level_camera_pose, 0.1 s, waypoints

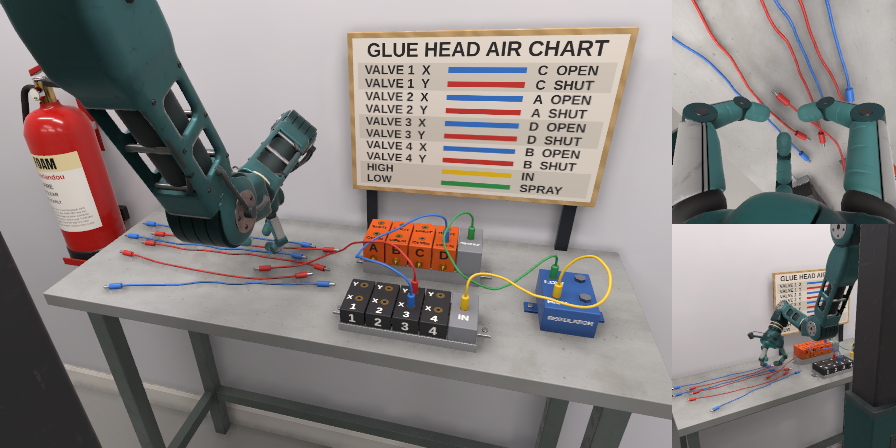R -172 465 774, -8 98 17, 97 4 24, 36, tips 0 -26 137, 23 13 137, -23 13 137. Base. Camera 534, -3 48 87, 100 5 0
R457616444492598517597504524036t500500500i500500500m500500500 B500500500

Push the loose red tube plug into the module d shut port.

R457625444501600508595497532036
